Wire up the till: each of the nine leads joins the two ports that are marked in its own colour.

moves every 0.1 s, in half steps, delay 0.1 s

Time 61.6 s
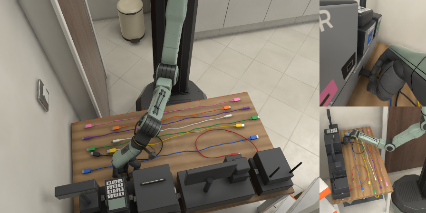C557 R461773338508592461402500481000t522544628i525564630m508553586r487549577e504743451

R511500476
R509500478498498500500
R504498488t500501499i500498499m500500501r500500501
R500498500t500501500i500501500m500500502r500500503
R500500500t500496501i499507500m500500503r500500504
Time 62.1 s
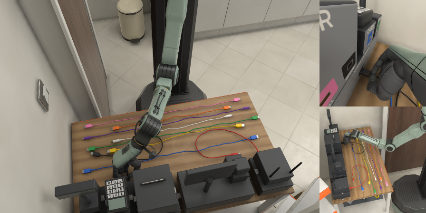C557 R461773338508591460402500481000t522545628i525565630m508553586r487549576e504744452

R500500500t500493501i499510500
R498498500t500492501i499510501m500500502
R496500500t500496500
Ri500501500
R500498504t500499500
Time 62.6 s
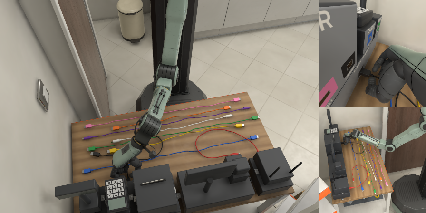C557 R461773338508591460402500480007t522538629i524576631m508553589r487549580e504744452

R505482520
R512466540500498500500t500499500
R532458553500492500500
R554458558500484500500
R572464557502478500500
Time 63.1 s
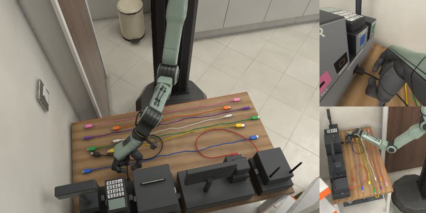C557 R464766346509591460402500478008t522537629i524576631m508553589r487549580e505748457

R582470555502474500500
R586476553502474500500
R588482551502472498500
R590484547502470498500
R590486547500468498500
